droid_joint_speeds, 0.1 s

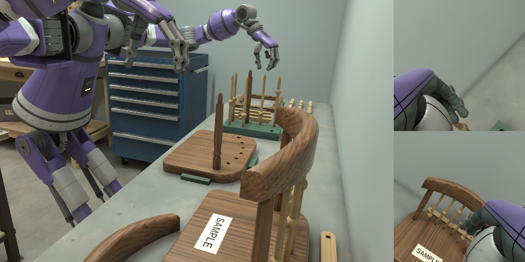R joints 116 75 -57 111 -101 90 -146, 487 -337 368, 0 0 -100, 100 -1 0, 96, tips 15 -12 123, 21 106 124, 4 106 125, -13 107 122. L joints 100 60 -49 82 77 -77 0, 601 365 283, 1 0 -100, -96 28 -1, 24, tips 15 -27 124, 24 -66 126, 6 -66 125, -10 -41 66. Torso joints 418. Base. Camera 761 -858 448, -31 88 -35, 94 34 2

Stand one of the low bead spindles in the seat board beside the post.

[0.00, 0.00, 0.00, 0.00, 0.00, 0.00, 0.00, 0.00, 0.000, 0.000, 0.000, 0.000, 0.000, 0.000, 0.000, 0.000, 0.000, 0.000, 0.000, 0.000, -0.08, -0.02, -0.02, -0.27, 0.04, 0.04, -0.27, 0.75, 0.000, 0.000, 0.000, 0.000, 0.000, 0.000, 0.000, 0.000, 0.000, 0.000, 0.000, 0.000, 0.000, 0.000, 0.000, 0.00]
